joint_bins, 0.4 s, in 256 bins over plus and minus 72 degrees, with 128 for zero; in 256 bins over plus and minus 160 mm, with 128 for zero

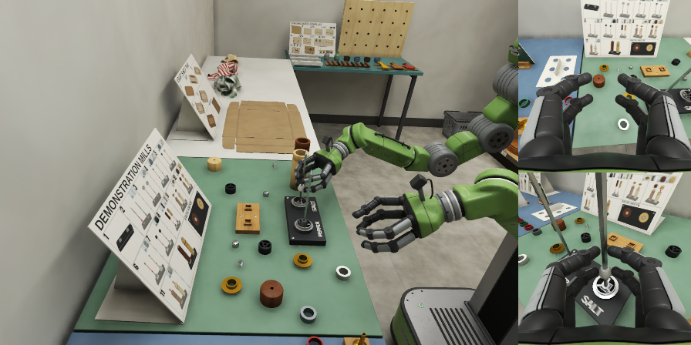R joints 0 11 30 70 62 -66 64, 734 -56 909, 74 57 -36, 61 -79 -1, 9, tips 18 -13 145, 18 12 145, -18 17 147, -18 -17 147. L joints 16 -21 78 69 42 -77 93, 661 277 1015, 90 -8 -44, -9 -100 0, 35, tips 18 26 146, 18 -26 146, -18 -26 147, -18 25 147. Torso joints 607. Base. Camera 910 823 1480, -4 -85 -52, -100 2 5

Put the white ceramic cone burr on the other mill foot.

128 128 123 125 130 135 118 18 128 128 128 128 128 128 128 128 128 128 128 128 128 128 128 128 128 128 128 72 128 128 128 128 128 128 128 128 128 128 128 128 128 128 128 128
